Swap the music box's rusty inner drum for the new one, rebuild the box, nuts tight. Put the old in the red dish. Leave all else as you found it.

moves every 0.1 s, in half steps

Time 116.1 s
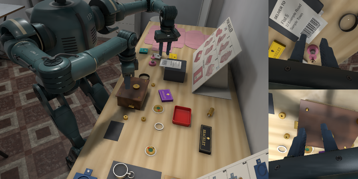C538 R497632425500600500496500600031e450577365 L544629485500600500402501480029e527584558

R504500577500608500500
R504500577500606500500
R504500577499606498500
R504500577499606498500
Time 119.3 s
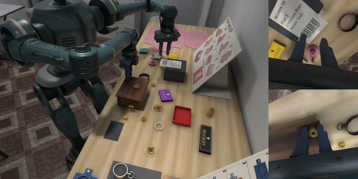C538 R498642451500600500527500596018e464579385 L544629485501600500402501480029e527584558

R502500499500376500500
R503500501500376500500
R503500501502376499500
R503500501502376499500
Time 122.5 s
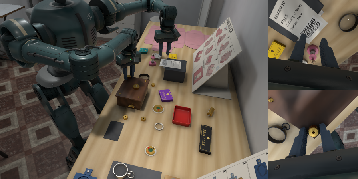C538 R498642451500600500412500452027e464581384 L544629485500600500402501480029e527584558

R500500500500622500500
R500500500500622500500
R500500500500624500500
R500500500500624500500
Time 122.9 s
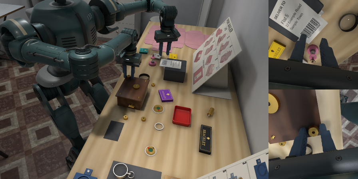C538 R498642451500600500407500538027e464580384 L544629485500600500402501480029e527584558

R500500500500624500500
R500500500498624501500
R500500500498624501500
R500498500497624499500
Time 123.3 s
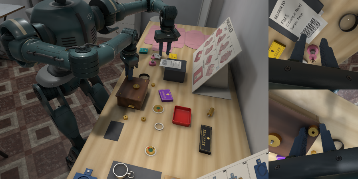C538 R498642451500600500471500596027e464579385 L544629485500600500402501480029e527584558

R500498500499624498500
R500500500500622500500
R500502500500624500500
R500500500500624500500
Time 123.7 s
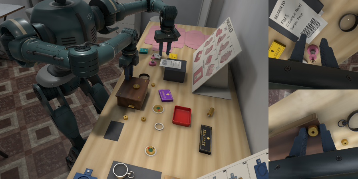C538 R498642451500600500556500583027e464578385 L544629485500600500402501480029e527584558

R500500500500624500500e499502498
R500500500500624500500
R500500500500624500500
R500500500498606501482
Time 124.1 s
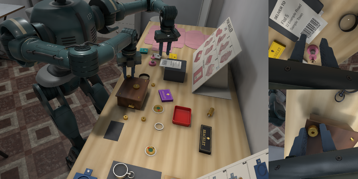C538 R498641451500600500599500510027e464578384 L544629485501600500402501480029e527583558

R500500500500524500500
R500500500500436500500
R502500499500388500500
R502500499500376500500
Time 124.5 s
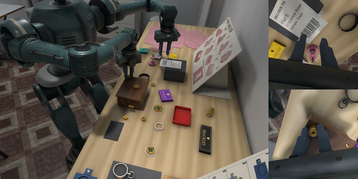C538 R498641452500600500586500551018e464578385 L544629485501600500402501480029e527584559

R502500499500376500500
R502500499500376500500
R502500499500376500500
R502500499500376500500
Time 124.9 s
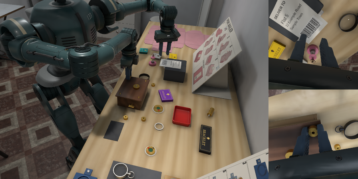C538 R498641451500600500514500599018e464579385 L544629485501600500402501480029e527584559

R502500499500376500500
R502500499501376502500
R503500501501376502500
R503500501500378500500
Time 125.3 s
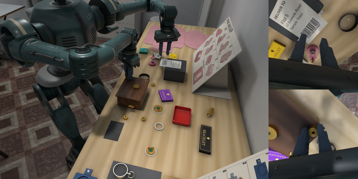C538 R498641451500600500432500574018e464580385 L544629485501600500402501480029e527584559

R503500501502378499500
R503500501502376499500
R501500502502376499500
R501500502503376501500
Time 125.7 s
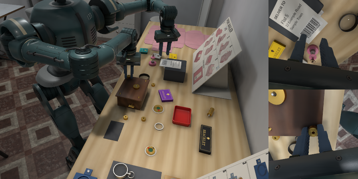C538 R498641451500600500400500495018e464580384 L544629485500600500402501480029e527584559

R501500502501376502500
R501500502501376502500
R501500502501376502500
R500500500501376502500
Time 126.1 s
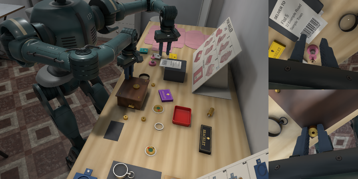C538 R498641451500600500441500419018e464581384 L544629485500600500402501480029e527584558

R500500500501376502500
R500500500500376500500
R500500500500376500500
R500500500501376502500
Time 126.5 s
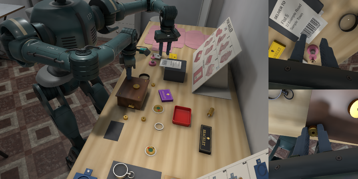C538 R498641451500600500526500403018e464581384 L544629485500600500402501480029e527584559

R500500500501376502500
R500500500500384500500
R500500500500426500500
R500500500500472500500
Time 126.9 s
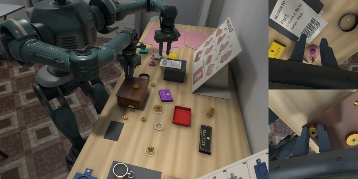C538 R498641452500600500579500439018e464581384 L544629485500600500402501480029e527584559

hold
hold
R500500500500548500510
R500500500500598500509
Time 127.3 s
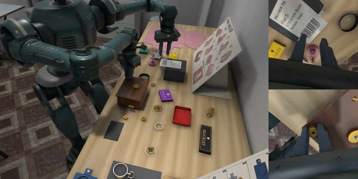C538 R498641451500600500564500423023e464581384 L544629485500600500402501480029e527584559

R500500500500622500500
R500500500500624500500
R500500500500624500500
R500500500500624500500
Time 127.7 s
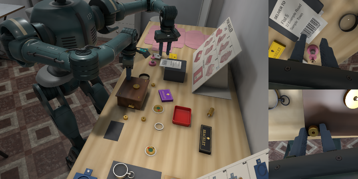C538 R498641452500600500492500400027e464581384 L544629485500600500402501480029e527584559

R500500500500624500500
R500500500500624500500
R500500500500622500500
R500500500500622500500
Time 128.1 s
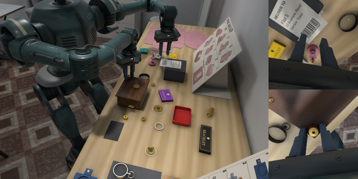C538 R498641452500600500412500452027e464580384 L544629485500600500402501480029e527584559

R500500500500624500500
R500500500499624498500
R500500500497624499500
R500500500500624500500
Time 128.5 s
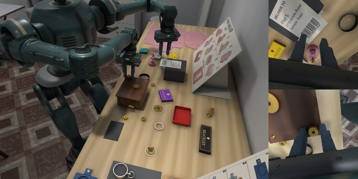C538 R498641451500600500407500538027e464579385 L544629485500600500402501480029e527584559

R500500500500624500500
R500500500500624500500
R500500500500624500500
R500500500500624500500
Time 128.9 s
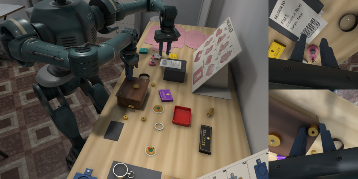C538 R498641451500600500471500596027e464579384 L544629485500600500402501480029e527584559

R500500500500622500500e500500500
R500500500498622501500
R500500500498624501500
R500500500499624498500
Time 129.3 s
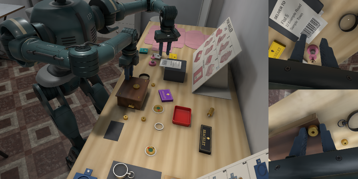C538 R498641451500600500556500583027e464578385 L544629485500600500402501480029e527584559

R500500500499624498500
R500500500500624500500
R500500500500624500500
R500500500500608500482
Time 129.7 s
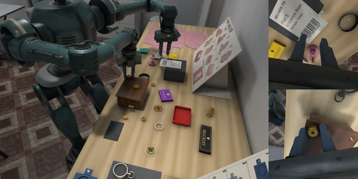C538 R498641451500600500599500510027e464577385 L544629485500600500402501480029e527584559

R500500500500526500500
R500500500500436500500
R500500500500386500500
R500500500500376500500
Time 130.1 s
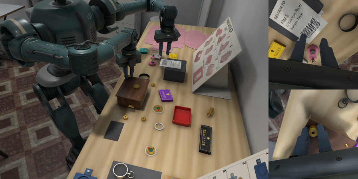C538 R498641452500600500591500541018e464577385 L544629485500600500402501480029e527584559

R500500500500376500500
R500500500500376500500
R502500499501376502500
R502500499501376502500
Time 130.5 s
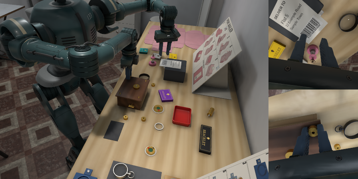C538 R498641451500600500515500599018e464578385 L544629485501600500402501480029e527584559

R502500499500376500500
R500500500500376500500
R500500500500376500500
R500500500500376500500
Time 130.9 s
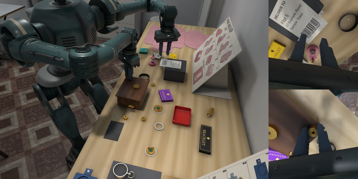C538 R498641451500600500432500574018e464579385 L544629485500600500402501480029e527584559

R500500500500376500500
R500500500501376502500
R500500500501376502500
R500500500501376502500
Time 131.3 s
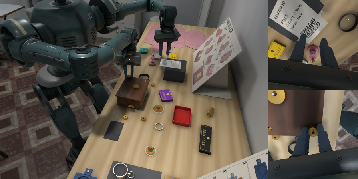C538 R498641451500600500400500505018e464580384 L544629485500600500402501480029e527584559

R500500500501378502500
R500500500501378502500
R500500500501376502500
R500500500501376502500
